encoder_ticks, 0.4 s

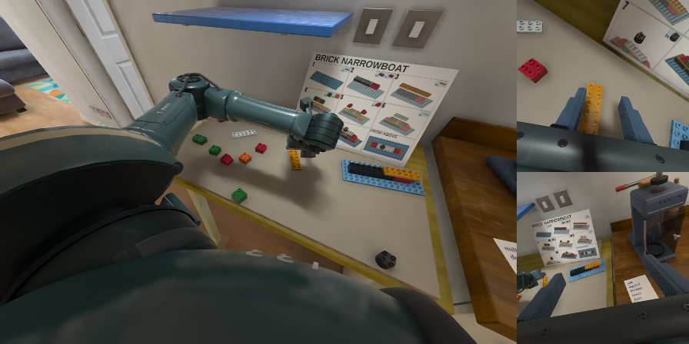R joints 48 75 17 138 -86 86 39, 346 -274 388, 87 33 -38, 34 -94 -5, 110. L joints 85 44 -92 117 -139 103 108, 507 238 84, 57 44 -70, 61 -79 0, 46. Torso joints 355. Base. Head 41 47. Camera 89 53 423, 51 45 -73, 66 -75 0
2598,2905,2247,3623,1066,3029,2489,110,3013,2545,1002,3383,468,3220,3276,46,355,0,0,2048,2516,2581

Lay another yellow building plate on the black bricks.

2601,2908,2244,3622,1067,3027,2489,110,3042,2533,925,3380,455,3220,3347,46,355,0,0,2048,2515,2581
